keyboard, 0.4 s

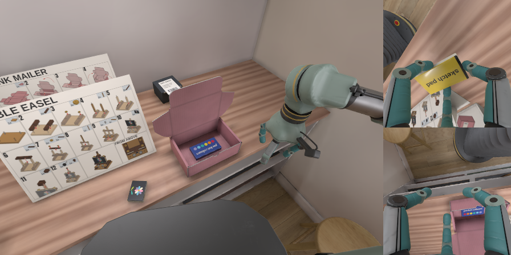R 241 453 304, -1 100 0, -98 -1 20, 70, tips 0 -43 146, 38 22 146, -38 21 146. L -591 515 102, 0 100 0, -98 0 -19, 64, tips 0 41 146, 35 -20 146, -34 -19 146. Base. Head -8 49. Camera 1404, 0 75 66, 100 0 0

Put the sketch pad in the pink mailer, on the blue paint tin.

R> d1 L> d84 r1 w33 q2 x14
